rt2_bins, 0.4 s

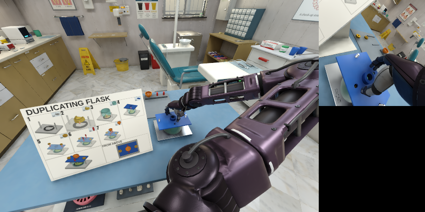R 257 -452 100, 0 0 -100, 96 -28 0, 55, tips 12 5 104, 20 73 105, 5 73 105, -8 34 55, -18 33 48. Base. Head -57 41. Camera 95 -74 530, 41 -63 -66, -84 -54 0

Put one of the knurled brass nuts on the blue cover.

0 161 116 149 128 128 134 81 128 128 128 128 128 128 129 128 128 128 128 128 128 128 129 128 128 128 128 128
